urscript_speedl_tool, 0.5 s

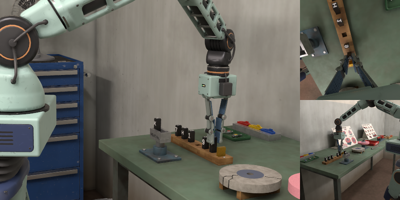R 200 367 1388, 0 100 -1, 88 0 47, 15. Base. Camera 1287, 1 19 98, 100 -3 0

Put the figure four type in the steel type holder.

speedl(in_tool([0.040, -0.075, -0.166, 0.00, 0.00, 0.00]), a=5)
rq_move(255)
set_base([0.000, 0.000, 0.000])
